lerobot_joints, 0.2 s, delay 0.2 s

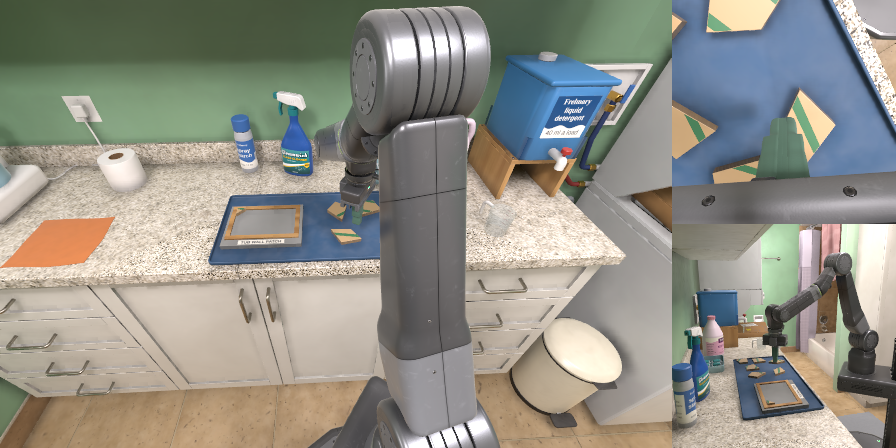R joints -49 35 84 0 62 132, 438 331 941, 0 0 -100, -99 -12 0, 0. Torso joints 418. Camera -99 48 1467, 62 41 -67, 55 -84 0
{"j1.pos": -48.7, "j2.pos": 34.7, "j3.pos": 83.8, "j4.pos": -0.2, "j5.pos": 61.5, "j6.pos": 131.9, "grip.pos": 0, "t1.pos": 418.1}

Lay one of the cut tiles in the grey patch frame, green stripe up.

{"j1.pos": -46.8, "j2.pos": 33.6, "j3.pos": 85.7, "j4.pos": -0.3, "j5.pos": 60.8, "j6.pos": 113.6, "grip.pos": 32, "t1.pos": 418.1}
